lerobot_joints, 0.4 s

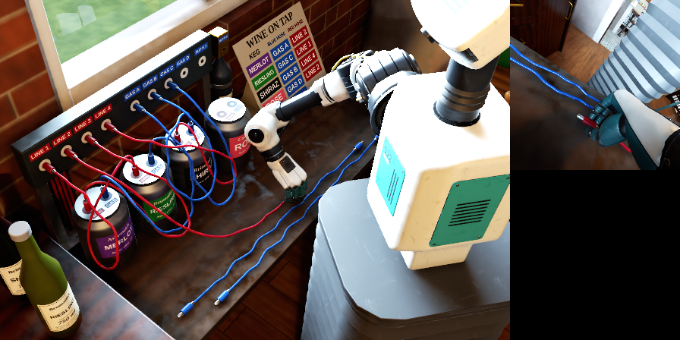R joints -28 54 68 -98 85 25, 89 -449 14, -5 -4 -100, -61 79 0, 11, tips 16 32 124, 21 59 125, 4 57 124, -13 53 122, -27 55 109. Torso joints 452. Base. Camera 403 555 1187, -14 -68 -72, -98 19 1
{"j1.pos": -28.5, "j2.pos": 54.1, "j3.pos": 68.3, "j4.pos": -98.4, "j5.pos": 85.0, "j6.pos": 25.3, "grip.pos": 11, "thumb_x.pos": 15.7, "thumb_y.pos": 32.4, "thumb_z.pos": 124.4, "index_x.pos": 21.1, "index_y.pos": 58.8, "index_z.pos": 125.5, "middle_x.pos": 3.8, "middle_y.pos": 57.5, "middle_z.pos": 124.5, "ring_x.pos": -12.9, "ring_y.pos": 53.4, "ring_z.pos": 121.8, "little_x.pos": -27.4, "little_y.pos": 54.6, "little_z.pos": 109.5, "t1.pos": 451.8, "forward.pos": 0.0, "left.pos": 0.0, "turn_left.pos": 0.0}

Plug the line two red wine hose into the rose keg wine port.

{"j1.pos": -30.0, "j2.pos": 55.4, "j3.pos": 69.6, "j4.pos": -96.8, "j5.pos": 84.4, "j6.pos": 25.9, "grip.pos": 0, "thumb_x.pos": 17.7, "thumb_y.pos": 59.6, "thumb_z.pos": 114.6, "index_x.pos": 20.1, "index_y.pos": 43.9, "index_z.pos": 120.5, "middle_x.pos": 4.8, "middle_y.pos": 51.5, "middle_z.pos": 122.5, "ring_x.pos": -12.7, "ring_y.pos": 52.1, "ring_z.pos": 121.4, "little_x.pos": -27.3, "little_y.pos": 54.7, "little_z.pos": 109.4, "t1.pos": 451.6, "forward.pos": 0.0, "left.pos": 0.0, "turn_left.pos": 0.0}
